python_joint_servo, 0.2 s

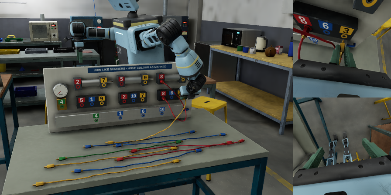R joints 96 35 -79 120 -85 100 -94, 346 -120 327, 0 0 -100, 0 -100 0, 110. L joints -3 109 -115 112 17 51 -43, -173 419 171, -3 -76 -64, -100 4 1, 14. Torso joints 518. Base. Camera 574 1836 671, -33 -90 -30, -94 34 1
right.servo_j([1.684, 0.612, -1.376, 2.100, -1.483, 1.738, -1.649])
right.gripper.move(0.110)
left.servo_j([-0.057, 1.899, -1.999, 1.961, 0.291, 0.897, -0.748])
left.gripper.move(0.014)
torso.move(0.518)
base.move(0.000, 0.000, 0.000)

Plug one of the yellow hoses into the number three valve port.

right.servo_j([1.686, 0.613, -1.374, 2.102, -1.482, 1.739, -1.647])
left.servo_j([0.005, 1.904, -2.048, 1.984, 0.283, 0.867, -0.744])
left.gripper.move(0.000)
